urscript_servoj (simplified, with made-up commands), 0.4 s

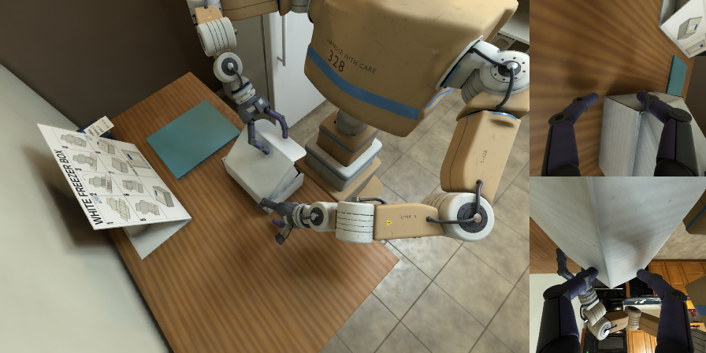R joints 91 32 -78 106 -62 15 -9, 376 -36 991, -5 65 -76, -100 -2 5, 57, tips 0 -38 146, 0 36 146. L joints 68 28 -66 80 -58 -6 -126, 518 81 873, 27 -61 -74, 16 -73 66, 57, tips 0 37 146, 0 -37 146. Torso joints 468. Base. Camera 634 282 1574, -25 -39 -89, -75 66 -8
right: servoj([1.5966, 0.5592, -1.3683, 1.8525, -1.0741, 0.2702, -0.1642])
right: rq_move(139)
right: set_thumb([0.000, -0.038, 0.146])
right: set_index([0.000, 0.036, 0.146])
left: servoj([1.1907, 0.4950, -1.1574, 1.3899, -1.0086, -0.0979, -2.2067])
left: rq_move(141)
left: set_thumb([0.000, 0.037, 0.146])
left: set_index([0.000, -0.037, 0.146])
set_torso([0.468])
set_base([0.000, 0.000, 0.0000])

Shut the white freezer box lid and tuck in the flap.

right: servoj([1.5683, 0.5953, -1.3725, 1.9721, -1.0290, 0.1111, -0.1902])
right: rq_move(144)
right: set_thumb([0.000, -0.035, 0.146])
right: set_index([0.000, 0.037, 0.146])
left: servoj([1.1752, 0.5153, -1.1508, 1.4488, -1.0092, -0.1200, -2.1791])
left: set_index([0.000, -0.036, 0.146])
